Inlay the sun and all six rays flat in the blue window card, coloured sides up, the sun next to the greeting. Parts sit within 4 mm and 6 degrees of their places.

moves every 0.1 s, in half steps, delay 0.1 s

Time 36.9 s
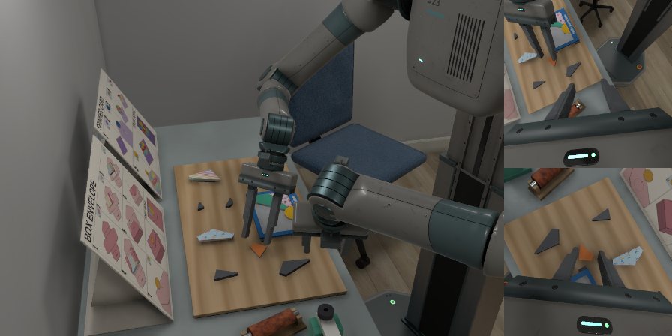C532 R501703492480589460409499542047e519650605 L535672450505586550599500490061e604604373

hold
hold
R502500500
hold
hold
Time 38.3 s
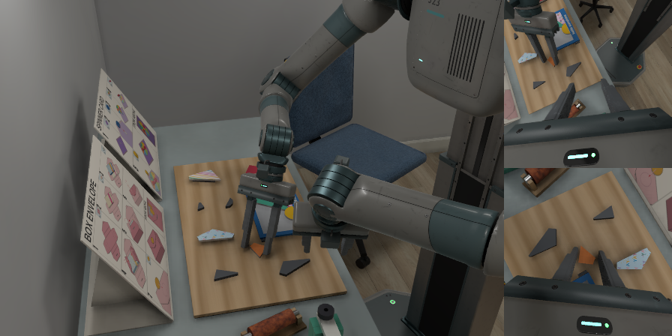C532 R500709491481589460409500542047e520653603 L535672450505586550599500490061e604604373

hold
hold
hold
hold
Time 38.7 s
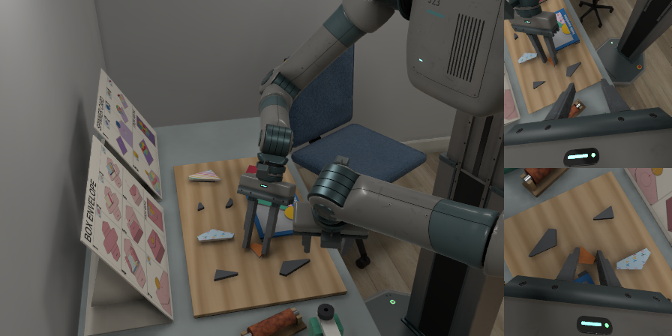C532 R500709490481590460409500542038e520652602 L535672450505586550599500490061e604604373

hold
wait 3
R503488503
R505474505500504500500
R512458511500514500500
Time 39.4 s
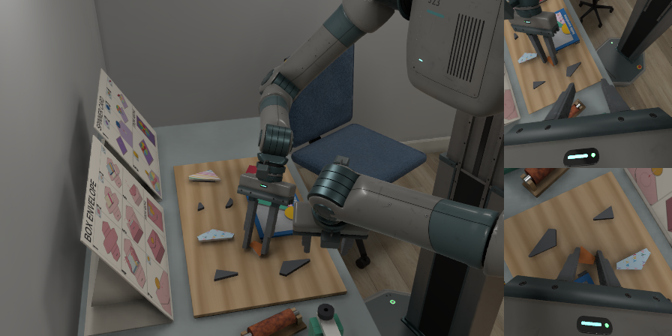C532 R500709490481590460409500542037e520652602 L535672450505586550599500490061e604604373

R522448520500524500500
R532450529501536502500
R538458537501542502500
R543470540501548502500
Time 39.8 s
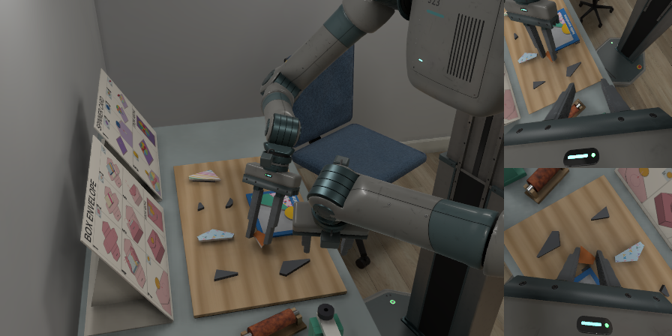C532 R503702493477589462415500552037e521653603 L535672450505586550599500490061e604604373

R543478540500548502500e515514491
R542486538502548500500e455470489
R539490535502544500500e400426480
R536496538502544500500e377404464
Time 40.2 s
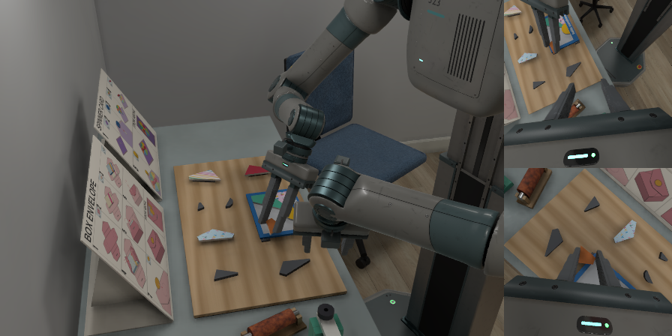C532 R510698499467589469431499572037e524656602 L535672450505586550599500490061e604605373

R539502543502546500500e384408452
R539508547502548500500e412428442
R541512548502550500500e441454439
R540516545502546499500e467476444
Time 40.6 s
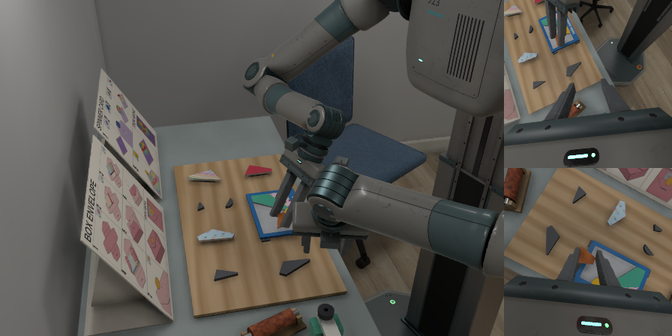C532 R516698505460589479452499587037e507643596 L535672450505586550599500490061e604605373

R539522541502544499500e485496453
R531526533502534499500e495502462
R523528524502524500500e497502470
R513524514502514500500e497500481
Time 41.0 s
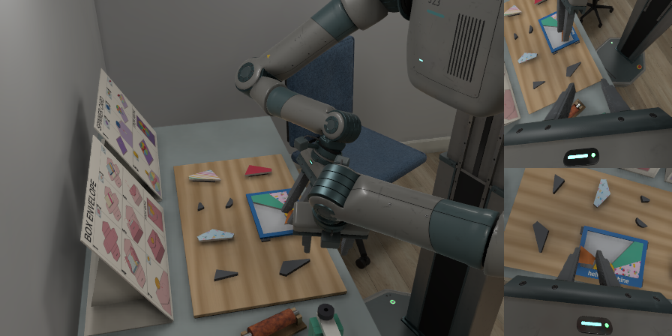C532 R522701512456589490474498597037e503640588 L535672450505586550599500490061e604604373

Re497498489
hold
hold
hold
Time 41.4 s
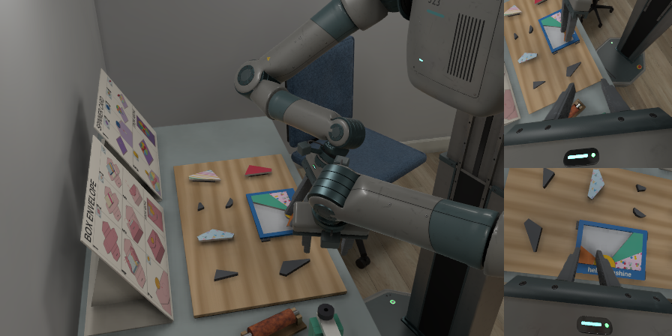C532 R523704513455589494480497598037e503641586 L535672450505586550599500490061e604604373

R503502503
R503506503
R503510503e496496499
R504510501e493494496
Re487488493
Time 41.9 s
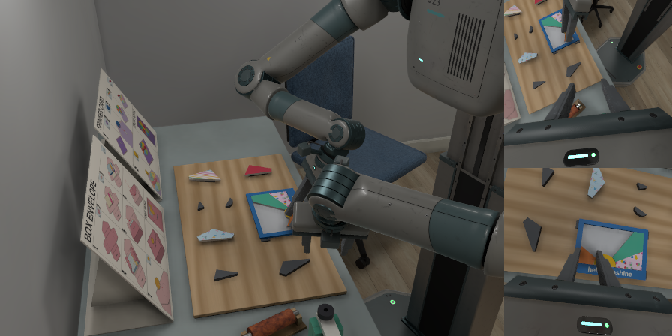C532 R523705513456589494480497598037e503641586 L535672450505586550599500490061e604604373

R502504500e486486490
Re483482487
R502500500500500498505
Re486486490
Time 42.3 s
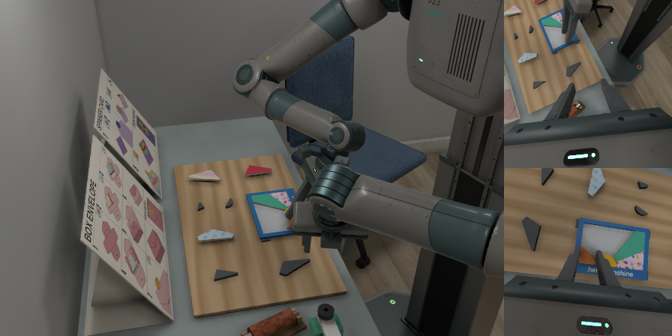C532 R523706513456589494480497598037e502639584 L535672450505586550599500490061e604604373

hold
hold
hold
hold
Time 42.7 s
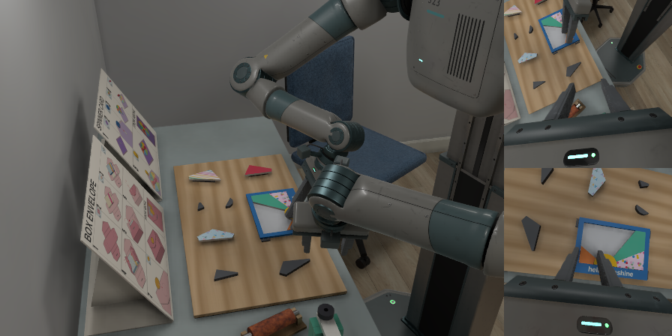C532 R524706513456590494480497598042e500638583 L535672450505586550599500490061e604605373

R497488503500502500500e490488498
R491478510500506500500e480474497
R475464527498514500500e464448505
R456458544499524498540e454426519
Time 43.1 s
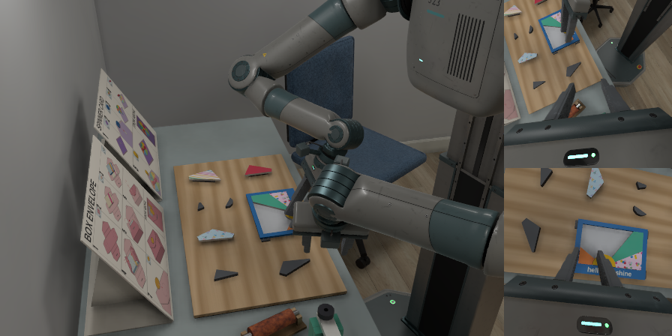C532 R523704514456590494482497598042e499636583 L535672450505586550599500490061e604604373

R434460564499536496540e457422547
R420466577499544496540e471428573
R414476585499548496510e485440591
R411480589499550496500e494444596
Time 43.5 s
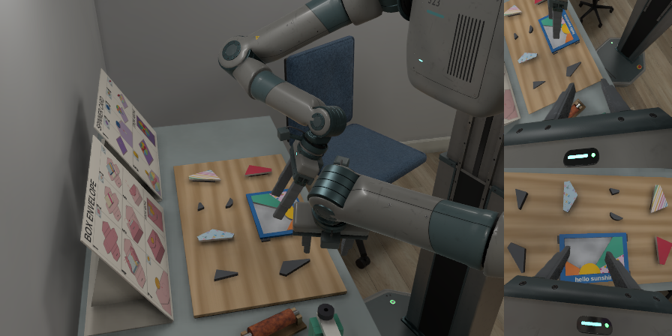C532 R512699524458591502501498600084e493625589 L535672450505586550599500490061e604605373

R411486589499550496500e500448595
R412490587499550496500e506452590
R412494587497548495500e509450585
R412498585497548495500
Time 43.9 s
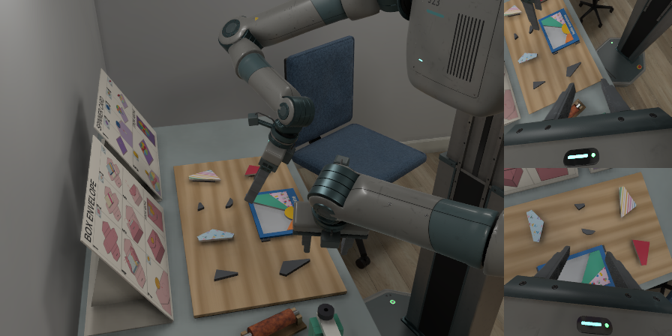C532 R497697537463592513529498596084e492616604 L535672450505586550599500490061e604604373

R412500585497548497500
R414502585497550497500
R414504587497550497500
R414506585497550497500
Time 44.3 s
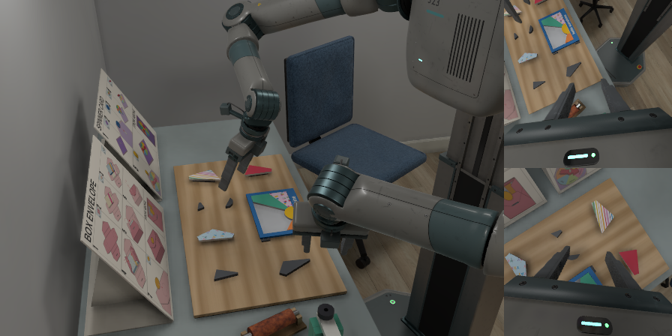C532 R483697551470593520554499584084e494610617 L535672450505586550599500490061e604605373

R414510585496548499500e514472543
R415514583496548499500e510474534
R420518579496544499500
R431522569496540499500
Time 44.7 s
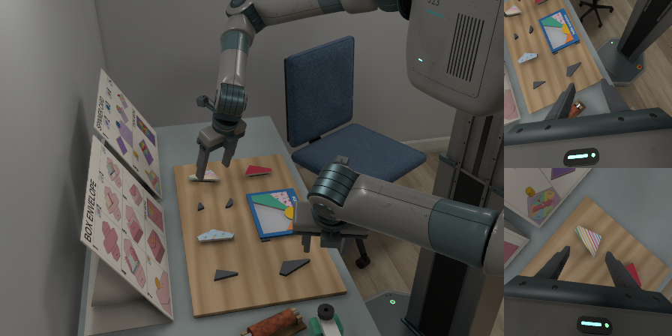C532 R468699565478594526574499567084e497605625 L535672450505586550599500490061e604604373

R449524553496530499500
R466524535498520501500
hold
R494508507500504502500
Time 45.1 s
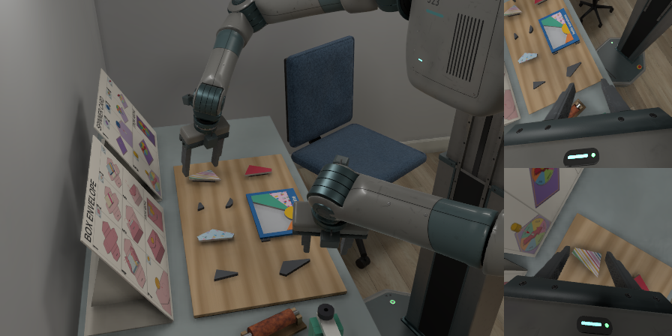C532 R460704573483595527585500553084e498604627 L535672450505586550599500490061e604604373

hold
hold
hold
R502504499
R503510497
